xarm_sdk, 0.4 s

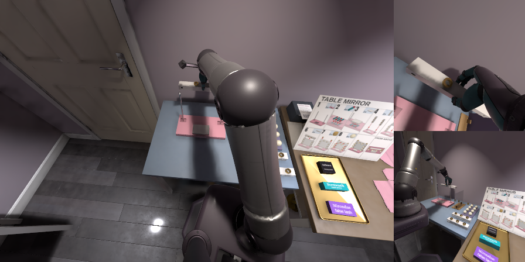R 589 369 228, 0 0 -100, 96 27 0, 30, tips 15 23 124, 24 68 125, 6 68 125, -10 43 56, -22 42 51. Base. Camera 7 181 744, 49 19 -85, 36 -93 0
arm.set_servo_cartesian([589.3, 369.2, 227.8, -179.9, 0.1, 105.8])
arm.set_gripper_position(264)
arm.move_thumb(14.7, 23.3, 124.2)
arm.move_index(24.0, 67.9, 125.3)
arm.move_middle(6.1, 68.2, 124.9)
arm.move_ring(-10.1, 42.9, 55.8)
arm.move_little(-22.0, 42.2, 51.0)
base.move(0.0, 0.0, 0.0)

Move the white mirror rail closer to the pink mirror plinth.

arm.set_servo_cartesian([505.0, 342.5, 305.2, -179.2, 0.7, 105.0])
arm.set_gripper_position(135)
arm.move_thumb(19.0, 58.1, 111.1)
arm.move_index(21.7, 50.3, 119.5)
arm.move_middle(5.4, 50.5, 117.9)
arm.move_ring(-10.2, 43.4, 55.5)
arm.move_little(-21.4, 41.5, 51.5)
